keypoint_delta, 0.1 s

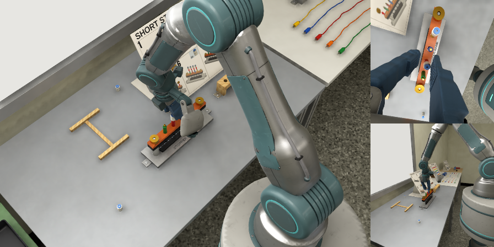R -27 1044 752, 21 97 14, 70 -5 -71, 26. Camera 1187, 0 82 57, 100 0 0

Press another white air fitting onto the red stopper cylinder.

R497476498497501504504500497
